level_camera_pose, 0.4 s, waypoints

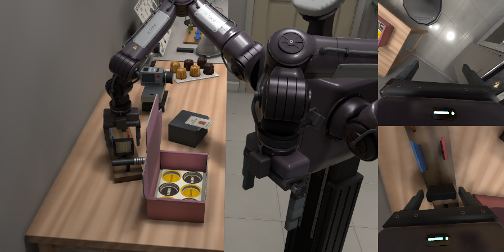R -202 808 1207, 0 100 -1, 99 0 13, 87. L 154 518 592, 0 100 0, 50 0 -87, 110. Base. Camera 886, 1 52 85, 100 -2 0
R450702552500600499599500513087 L539629398500600500550500413110 B500500500

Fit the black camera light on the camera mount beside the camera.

R450702552500600499599500513059 L539630398500600500550500413110
